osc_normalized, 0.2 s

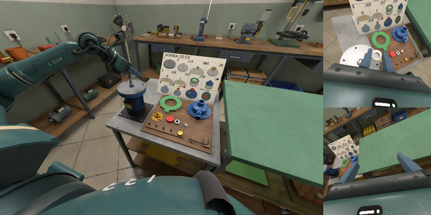R 214 -502 483, 86 4 -50, -3 -99 -14, 110. L 525 310 268, 59 -39 -71, -55 -84 1, 28. Base. Head 20 42. Camera 107 29 497, 69 26 -68, 35 -94 0

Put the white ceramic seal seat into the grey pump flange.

[0.000, 0.000, 0.000, 0.000, 0.000, 0.000, -1.00, 0.017, 0.195, -0.011, 0.010, 0.005, 0.052, 1.00, 0.000, 0.000, 0.000, 0.000, 0.000]
